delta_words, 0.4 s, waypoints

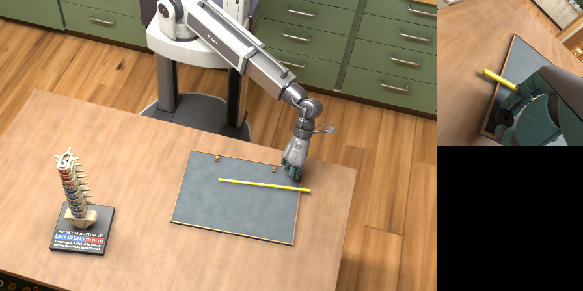R 305 1586 1075, -1 100 0, -36 -1 -93, 21, tips 15 29 122, 24 64 123, 6 66 123, -8 31 75, -17 31 67. Base. Camera 1615, 2 80 60, 100 -3 0

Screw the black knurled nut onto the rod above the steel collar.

R left 13 up 40 near 4 close 15t501509498i499494499m500495498r500498494l501499494 B500500500
